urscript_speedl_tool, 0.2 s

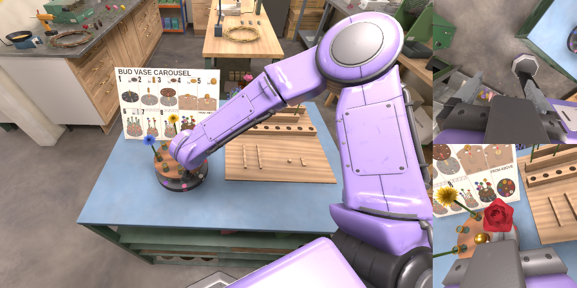R -62 488 417, 0 71 70, 100 5 -5, 5. L -543 193 49, 0 100 0, 92 0 38, 94. Base. Head -23 50. Camera 636, 0 76 65, 100 0 0

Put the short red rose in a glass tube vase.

speedl(in_tool([0.000, 0.000, 0.000, 0.00, 0.00, 0.00]), a=5) # right
rq_move(238) # right
speedl(in_tool([0.000, 0.000, 0.000, 0.00, 0.00, 0.00]), a=5) # left
rq_move(0) # left
set_base([0.000, 0.000, 0.00])
set_head([0.00, 0.00])
